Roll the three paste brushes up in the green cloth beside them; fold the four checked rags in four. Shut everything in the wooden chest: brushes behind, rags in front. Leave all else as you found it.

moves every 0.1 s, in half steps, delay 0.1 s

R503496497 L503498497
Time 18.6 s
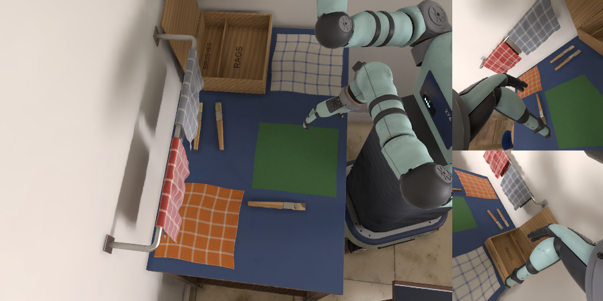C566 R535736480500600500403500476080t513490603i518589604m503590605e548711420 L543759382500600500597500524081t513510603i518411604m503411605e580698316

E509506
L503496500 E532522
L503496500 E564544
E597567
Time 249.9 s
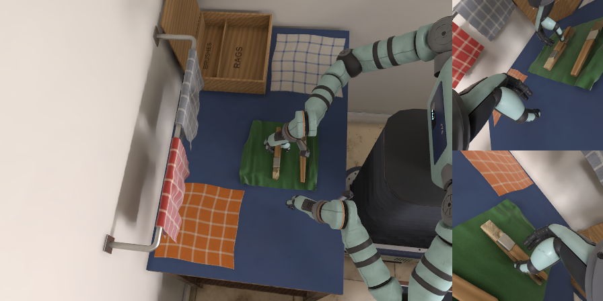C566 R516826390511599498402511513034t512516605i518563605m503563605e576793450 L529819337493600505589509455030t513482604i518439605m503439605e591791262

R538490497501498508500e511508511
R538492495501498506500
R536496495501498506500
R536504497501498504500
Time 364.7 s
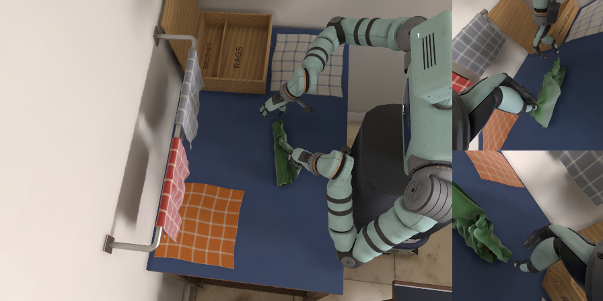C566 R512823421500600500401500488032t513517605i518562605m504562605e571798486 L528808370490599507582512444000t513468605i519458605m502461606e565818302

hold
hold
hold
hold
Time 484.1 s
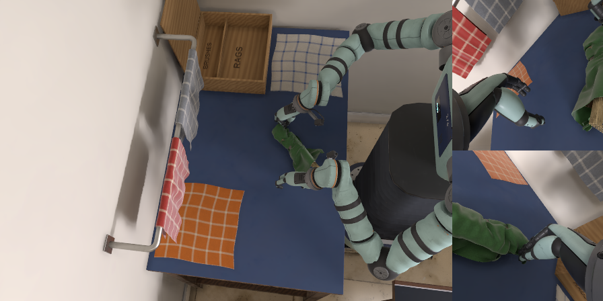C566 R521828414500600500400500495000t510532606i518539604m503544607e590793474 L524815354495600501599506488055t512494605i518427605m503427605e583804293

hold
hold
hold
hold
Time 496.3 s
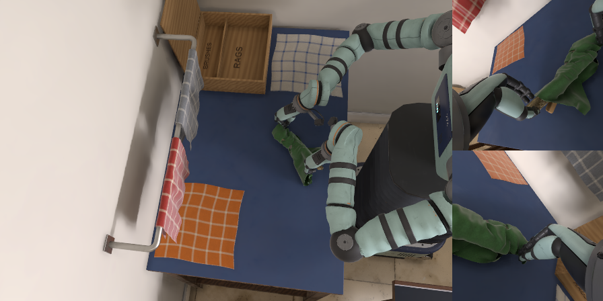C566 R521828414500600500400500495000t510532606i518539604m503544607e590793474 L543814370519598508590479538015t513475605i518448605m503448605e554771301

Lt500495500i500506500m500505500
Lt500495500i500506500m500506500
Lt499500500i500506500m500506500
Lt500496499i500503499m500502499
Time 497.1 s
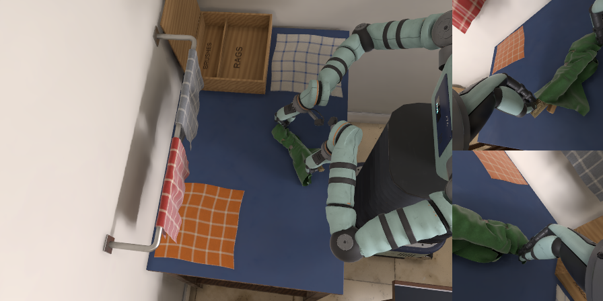C566 R521828414500600500400500495000t510532606i518539604m503544607e590793474 L543814370519598508590479538000t513466603i518458604m503455605e554771301

Lt500497499
hold
hold
hold
Lt501497499
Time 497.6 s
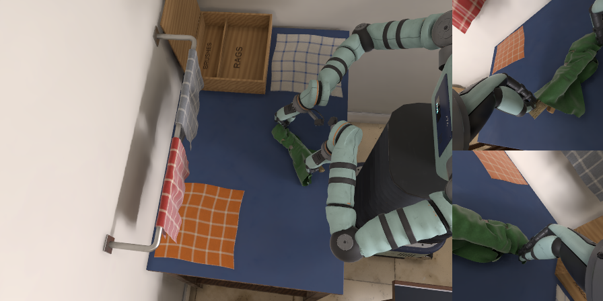C566 R521828414500600500400500495000t510532606i518539604m503544607e590793474 L543814370519598508590479538000t512465603i518458605m503457604e554771301

Lt501496499i499504499
Lt501495498i499504498m500501499
Lt501494498i499505498
Lt502492497i500506497m500502499
Lt502492497
Lt502491497i499507497
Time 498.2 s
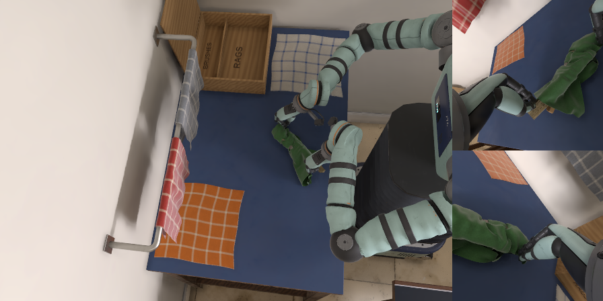C566 R521828414500600500400500495000t510532606i518539604m503544607e590793474 L543814370519598508590479538000t512464603i518458604m503458604e554771301

Lt502495498i499504498m500501500
Lt501498499i499502499m500500501
Lt501498500
hold
Lm500500499
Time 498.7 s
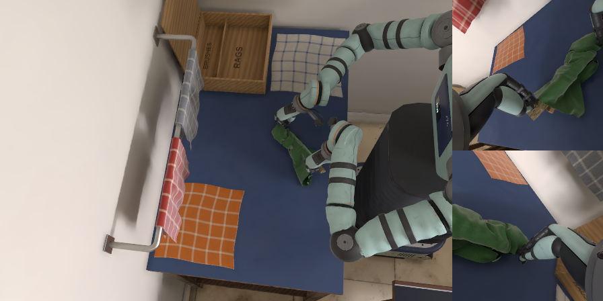C566 R521828414500600500400500495000t510532606i518539604m503544607e590793474 L543814370519598508590479538000t512465603i517457605m503458605e554771301

Lt502495498i500505498m500501499
Lt502494498
Lt502493497i500506498m501502499
Lt502492497i499507497
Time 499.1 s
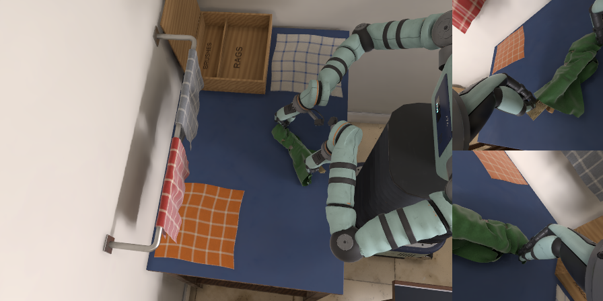C566 R521828414500600500400500495000t510532606i518539604m503544607e590793474 L543814370519598508590479538000t512464603i518458605m503458604e554771301

hold
Lt501497499i499504499m500501500
Lt501498499i500503499
hold
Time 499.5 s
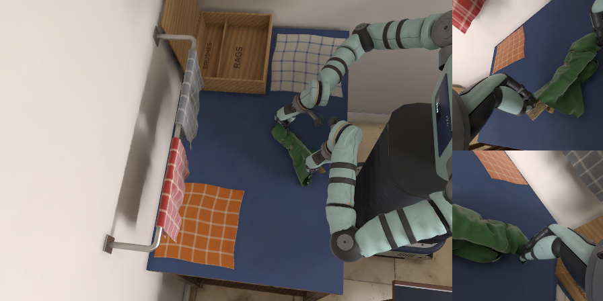C566 R521828414500600500400500495000t510532606i518539604m503544607e590793474 L543814370519598508590479538000t512464603i517457605m504458604e554771301

Lt502496499i500505498
Lt502494498
Lt502493498i499505498m500501499
Lt502493498i499506498m500502499
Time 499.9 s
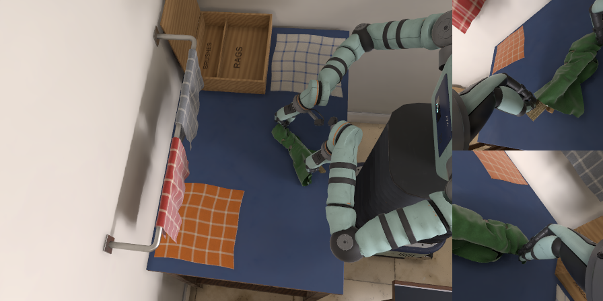C566 R521828414500600500400500495000t510532606i518539604m503544607e590793474 L543814370519598508590479538000t512464603i518458605m504458604e554771301

Lt502492497
Li499507497
Lt502494498i499506497
Lt501497500i500504499m500501500
hold
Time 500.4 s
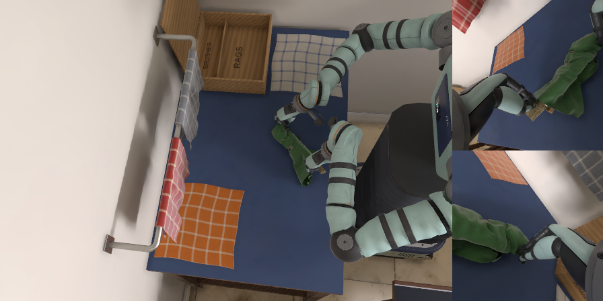C566 R521828414500600500400500495000t510532606i518539604m503544607e590793474 L543814370519598508590479538000t512464603i517458605m504458604e554771301

Lt502495498i500505498
Lt502493497i499507497m500503499
Lt502492497
Lt502491497i499507497m500503499
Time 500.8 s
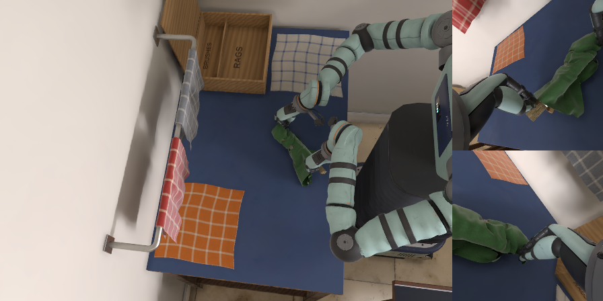C566 R521828414500600500400500495000t510532606i518539604m503544607e590793474 L543814370519598508590479538000t512464603i518459605m504459605e554771301

Lt502495499i499504499m500502500
hold
hold
Lm500502499
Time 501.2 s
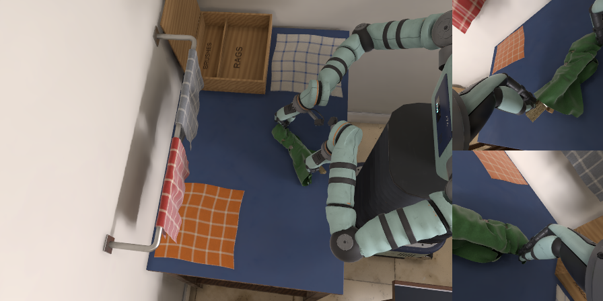C566 R521828414500600500400500495000t510532606i518539604m503544607e590793474 L543814370519598508590479538000t512464604i518458605m503459605e554771301

Lt502493498i500506498
hold
hold
Lt502494498i499504498
Lt501496499i499503499m501501499
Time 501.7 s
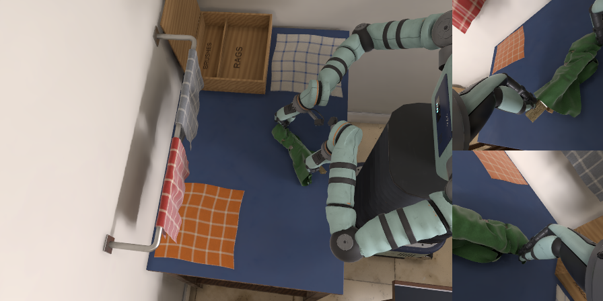C566 R521828414500600500400500495000t510532606i518539604m503544607e590793474 L543814370519598508590479538000t512464604i519459605m503459605e554771301

Lt501495499
Lt502493498i499504499
Lt502491497i499505498m500502499
hold
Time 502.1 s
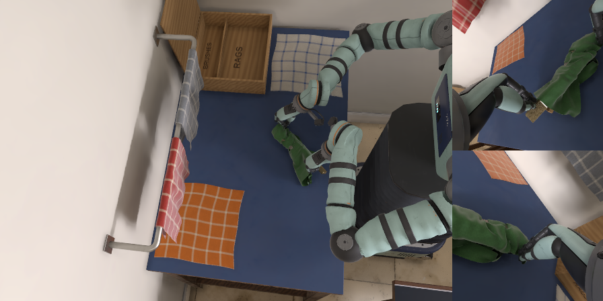C566 R521828414500600500400500495000t510532606i518539604m503544607e590793474 L543814370519598508590479538000t512464604i518458605m504458605e554771301

Lt502490496i499507497m500503498
Lt502488496i499509497m500504498
Lt503486495i499510496m500505498
Lt502491496i499509496
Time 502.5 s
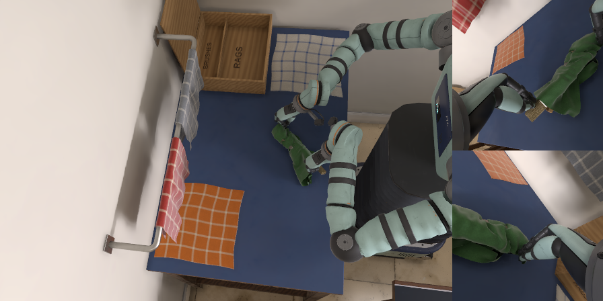C566 R521828414500600500400500495000t510532606i518539604m503544607e590793474 L543814370519598508590479538000t511463604i518459605m503459605e554771301

Lt502495498i499505498m500503499
hold
Lt502498500i499499501m501500500
hold
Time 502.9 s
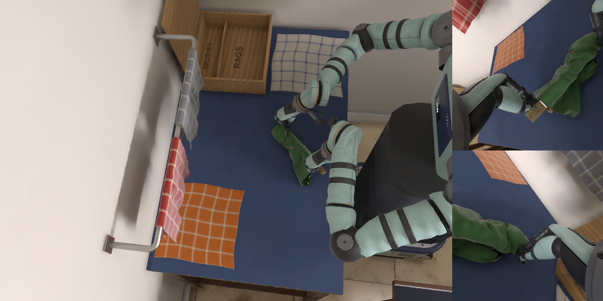C566 R521828414500600500400500495000t510532606i518539604m503544607e590793474 L543814370519598508590479538000t511464604i518461605m503459605e554771301

Lt502495499i499501499m500501499
Lt502492497i499505498m500502498
Lt502491497i500506498
Lt502490496i500508497m500503498
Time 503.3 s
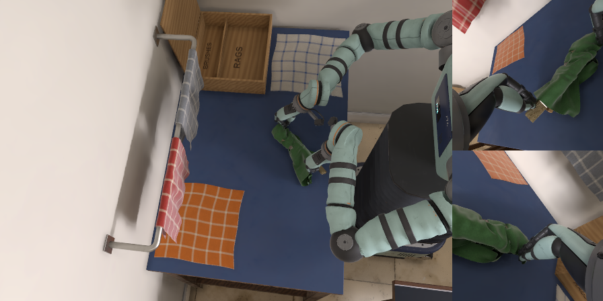C566 R521828414500600500400500495000t510532606i518539604m503544607e590793474 L543814370519598508590479538000t511463604i517457605m503458605e554771301

Lt503489495i499509496m500504498
Lt502491496i498507497
Lt502494498i498507497m501505499
Lm501504499
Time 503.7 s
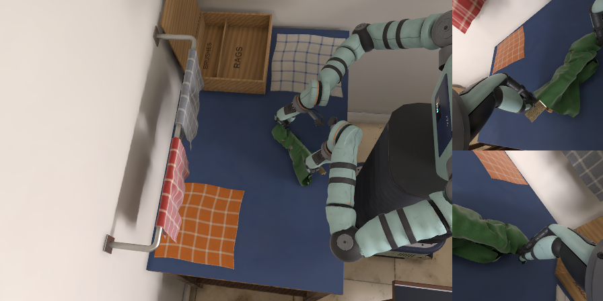C566 R521828414500600500400500495000t510532606i518539604m503544607e590793474 L543814370519598508590479538000t511462603i517458605m503459605e554771301

Lt503494499i500505499m501502499
Lt502494499i500503499
Lt502495499m500501499
Lt502498499i500501499m500500499
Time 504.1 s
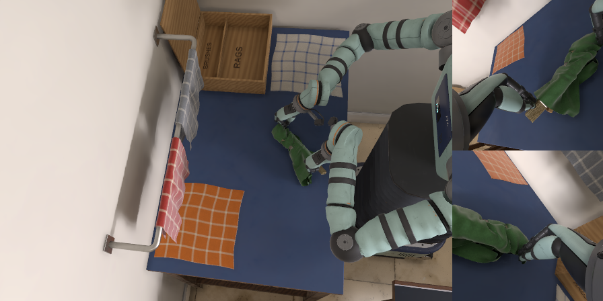C566 R521828414500600500400500495000t510532606i518539604m503544607e590793474 L543814370519598508590479538000t511464605i517459605m504459605e554771301

L502496498502496498500t502504500i500495501m500494500
L500494498503494496500t502514500i501485501m500488500e495484495
L498490496505490493500t502520500i501478500m500480500
L497488494507488489500i500482499
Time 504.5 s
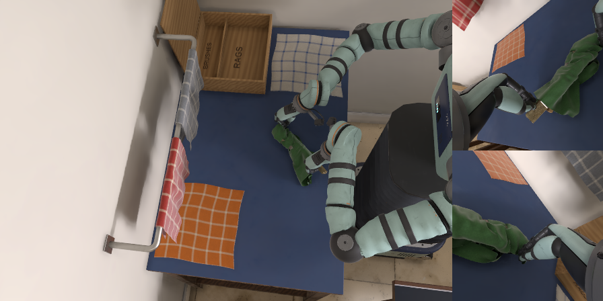C566 R521828414500600500400500495000t510532606i518539604m503544607e590793474 L543813369521597510588476541008t512471605i518452607m503450605e554769300

L497488492508486487500i500489499m500489500
L495486493508484487500
L495486493508482487500
L495486493508482487500
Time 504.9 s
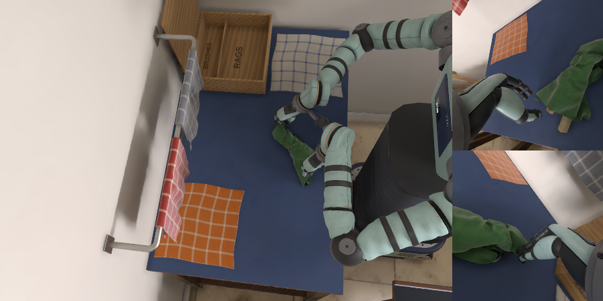C566 R521828414500600500400500495000t510532606i518539604m503544607e590793474 L542811368529594519580465549035t513484605i518437605m503436605e554767297

L495486493508484487500
L495486495508484487500
L495488495508486487500
L495488495507486489500
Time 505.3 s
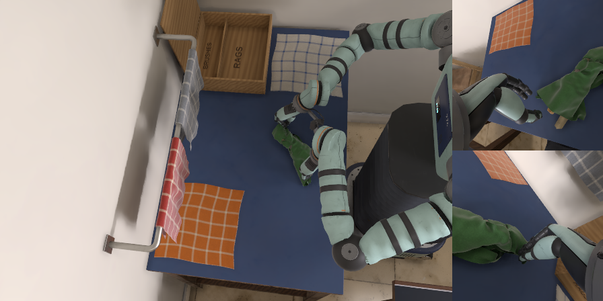C566 R521828414500600500400500495000t510532606i518539604m503544607e590793474 L541809367535589530569454556036t513485605i518437605m503436605e554765294

L497492494505490493500
L499494496503494496500
hold
hold
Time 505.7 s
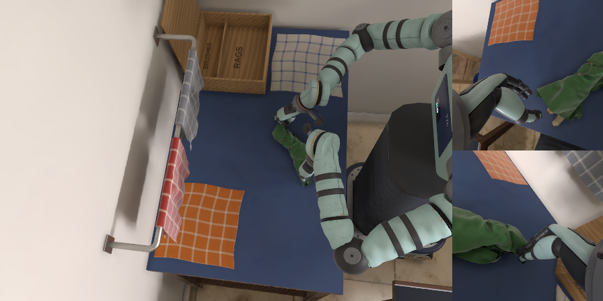C566 R521828414500600500400500495000t510532606i518539604m503544607e590793474 L540807366538586535563448558036t513485605i518437605m503436605e555764293

hold
hold
hold
hold
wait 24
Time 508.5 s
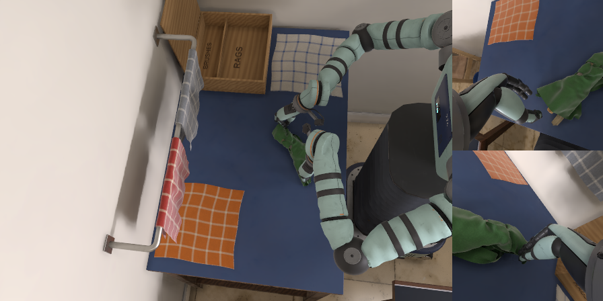C566 R521828414500600500400500495000t510532606i518539604m503544607e590793474 L540807366538586535563449558036t513485605i518437605m503436605e555764293

hold
hold
hold
hold
hold
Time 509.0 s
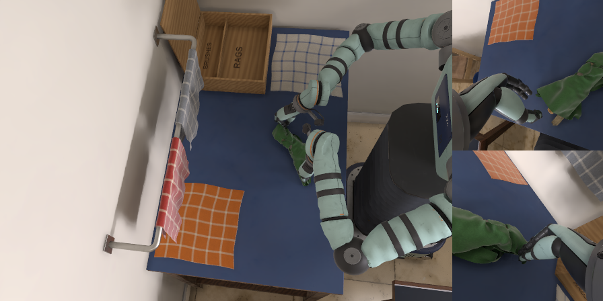C566 R521828414500600500400500495000t510532606i518539604m503544607e590793474 L540807366538586535563449558036t513485605i518437605m503436605e555764293

hold
hold
hold
hold
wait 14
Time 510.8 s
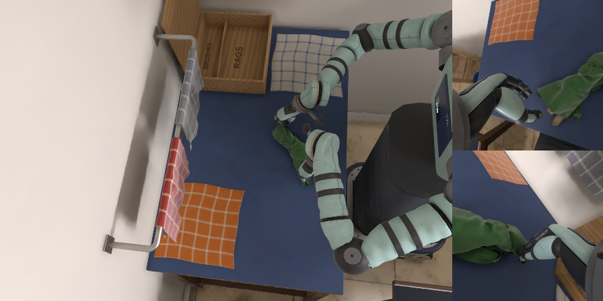C566 R521828414500600500400500495000t510532606i518539604m503544607e590793474 L540807366538586535563449558036t513485605i518437605m503436605e555764293

hold
hold
hold
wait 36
R498496502
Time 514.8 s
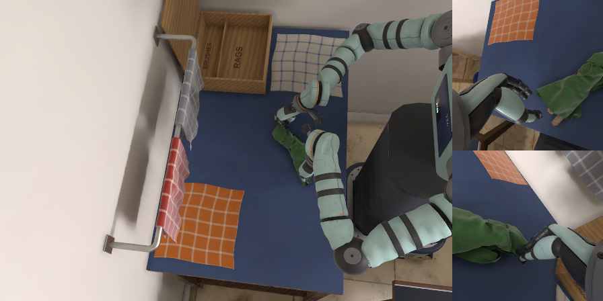C566 R521828414500600500400500495000t510532606i518539604m503544607e590793474 L540807366538586535563449558036t513485605i518437605m503436605e555764293

R494496503t504516496i499495498m501494497
R489494505
R483492508t504517496i499494498
R479492511
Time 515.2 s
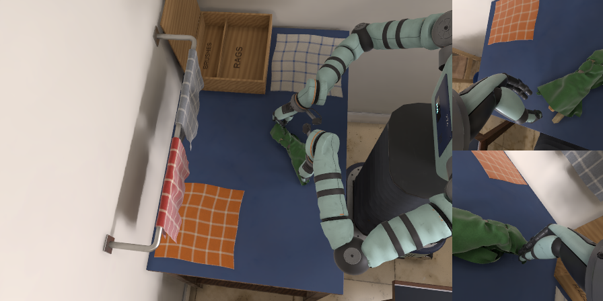C566 R518827415500600500400500495000t510532606i518539604m503544607e589792474 L540807366538586535563449558036t513485605i518437605m503436605e555764293

R477492509
R477490509
R477490511t504518495i498493497m501493497
R477490511t504520494i498492496m501492496
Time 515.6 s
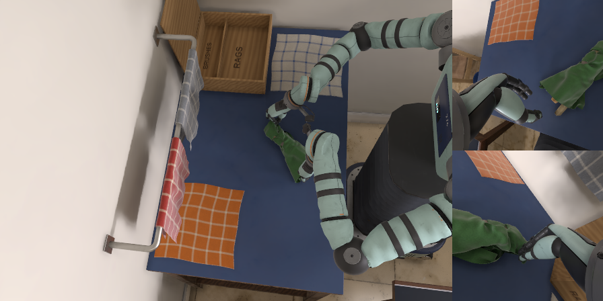C566 R512826417500600500400500495000t510533606i518539605m503544607e587790473 L540807366538586535563449558036t513485605i518437605m503436605e555764293

R477492511t504522493i498491496
R477492509t505523492i499489495m501491495
R477490509t506525491
R477490511t506526491i500488494m501490495
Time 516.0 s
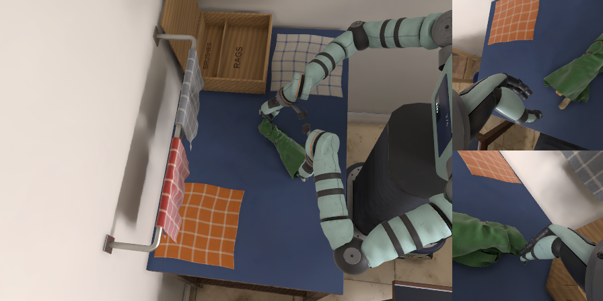C566 R507825420500600500400500495000t509533606i517539604m504544607e584788472 L540807366538586535563449558036t513485605i518437605m503436605e555764293

R479492511
R479492509
R477490509
R477492511i497490495
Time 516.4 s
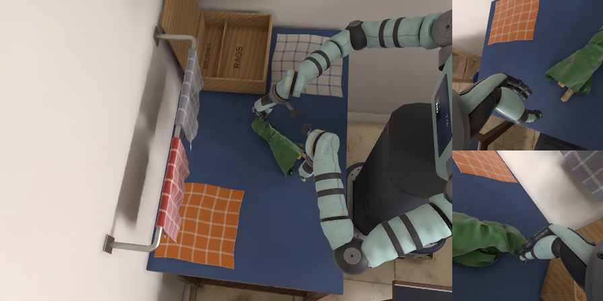C566 R500824422500600500400500495000t510533606i519538604m505545607e582786471 L540807366538586535563449558036t513485605i518437605m503436605e555764293

R479492509
R479490509
R481492509
R487492506
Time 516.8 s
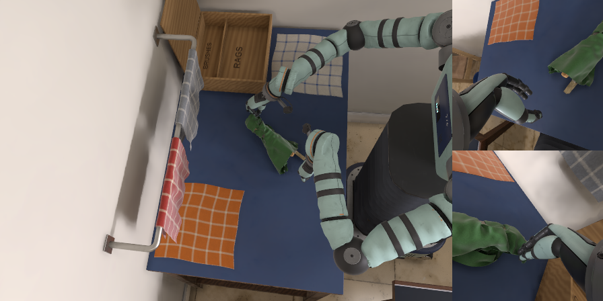C566 R496823424500600500400500495000t510533606i519538604m505545607e579784470 L540807366538586535563449558036t513485605i518437605m503436605e555764293

R493494505
hold
hold
hold
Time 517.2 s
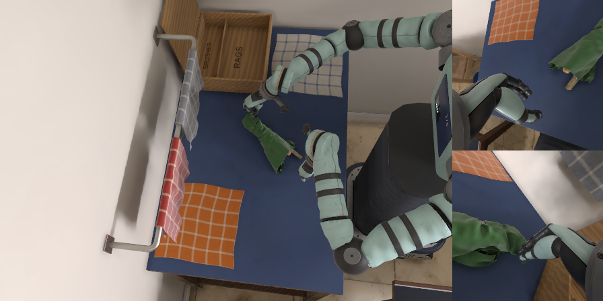C566 R495823425500600500400500495000t510533606i519538604m505545607e579783469 L540807366538586535563449558036t513485605i518437605m503436605e555764293

R502496500
hold
hold
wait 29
L501502506500500502500t500497500i500503500m500504500
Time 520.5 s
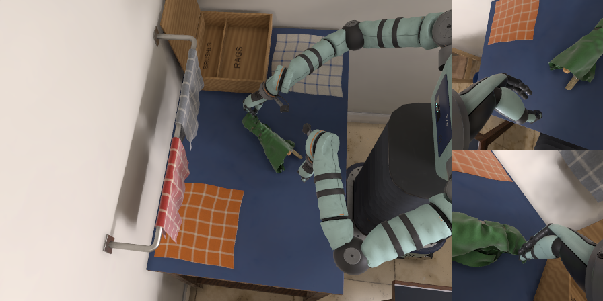C566 R495823425500600500400500495000t510533606i519538604m505545607e579783469 L540807366538586535563449558036t513485605i518437605m503436605e555764293

L500506512499498504500t500494499m500502499
L498514518497498508500t500497500m500502500
L495522527498498512500t500495500i500503500m500501500e491498525
L496528533498498514500t500491498i499506498m500503499e482474531
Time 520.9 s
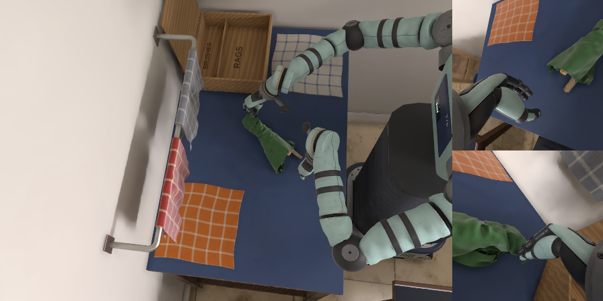C566 R495823425500600500400500495000t510533606i519538604m505545607e579783469 L539811370534588534564452560029t513481604i518440605m503439605e553765297

L497528537498498516500t500501500i499500500m500501500e475446538
L497530539498498514500i500498500e467404557
R502494500 L499530540500498514500e469344591
L501530536500498512500e491302648
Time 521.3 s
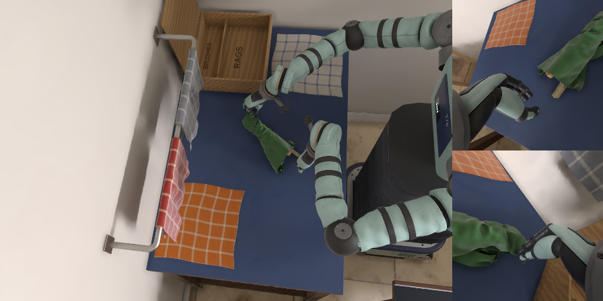C566 R495823425500600500400500495000t510533606i519538604m505545607e579783469 L538820380522592533569461561028t513480604i518440605m503440605e547743311

Re496496501 L495526525498498512500e536302703
L484520514498496512500e565368693
L479514513497496510500e560444639
L487522510499498506500e530500577
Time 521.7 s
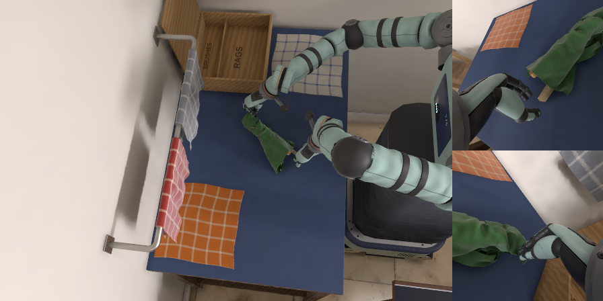C566 R495823425500600500400500495000t510533606i519538604m505545607e579782470 L535825384514594532571468563029t513481604i518440605m503440605e557714350

L491526507e501526526
L493524505e490532503
L495520505e488532498
L499514506e487530494
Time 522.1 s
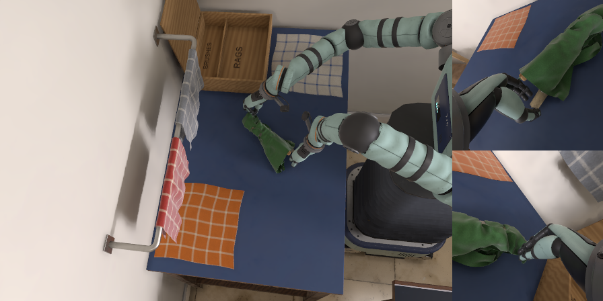C566 R494823425500600500400500495000t510533606i519538604m505545607e579783470 L532831386513594532571469563029t513481604i518440605m503440605e556719353

L501512506e489526493
L498508502e491520491
L500506500e493516495
Le496510497
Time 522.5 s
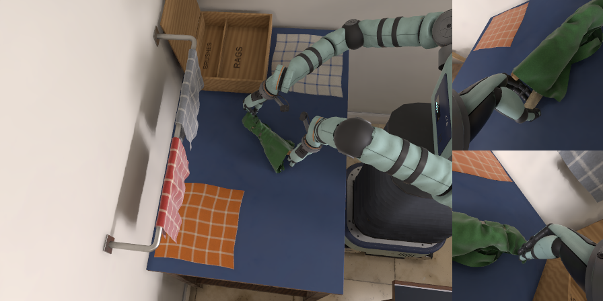C566 R495823425500600500400500495000t510533606i519538604m505545607e579783470 L532834388513594532571469563029t513481604i518440605m503440605e555723352

hold
hold
hold
hold
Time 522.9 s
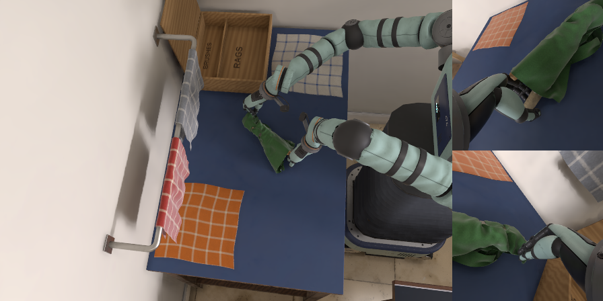C566 R495823425500600500400500495000t510533606i519538604m505545607e579783470 L532834388513594532571469563029t513481604i518440605m503440605e554723352

hold
L502498498
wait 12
Lt500495500i500504500m500505500
hold
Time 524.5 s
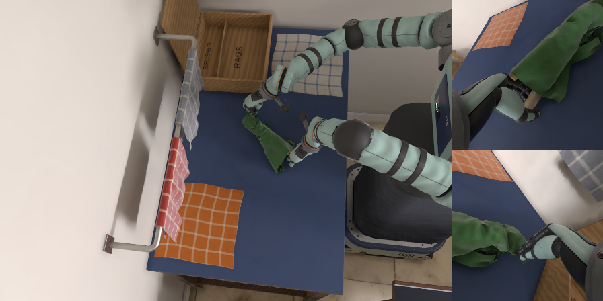C566 R495823425500600500400500495000t510533606i519538604m505545607e579783470 L532834388513594532571469563025t513479604i518442605m503442605e554723352

L502500498i500504500m500505500
Lt500496500i500504500m500505500
Li500504500m500505500
Lt499497500i500504500m500505500
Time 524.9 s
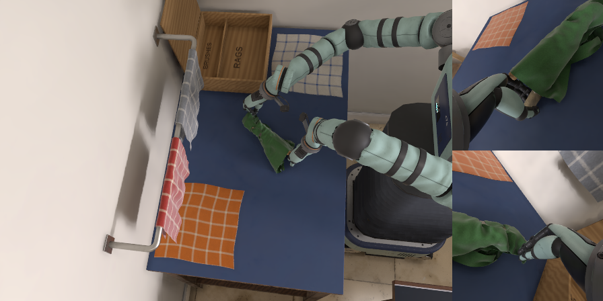C566 R495823425500600500400500495000t510533606i519538604m505545607e579783470 L532835388513594532571469563016t513475604i518446605m503447605e554723352

L504496499t499496500i500504500m500505500
Li500504500m500505500
Lt500496500i500504500m500505500
Lt500501500i500504500m500500499
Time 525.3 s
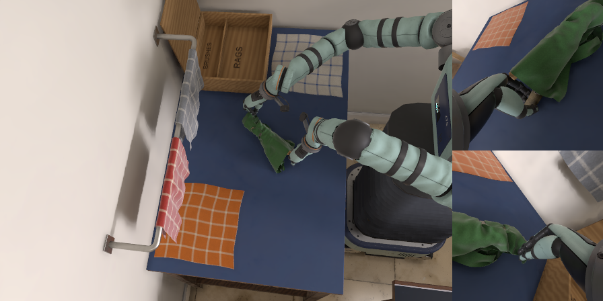C566 R495823425500600500400500495000t510533606i519538604m505545607e579783470 L532835388513594532571469563009t512473605i518451605m503452606e554723352

Lm500499499
Lt501492498i500504499m500503499
Lt502483494i499507496m500506498
Lt502477491i499511495m501508497
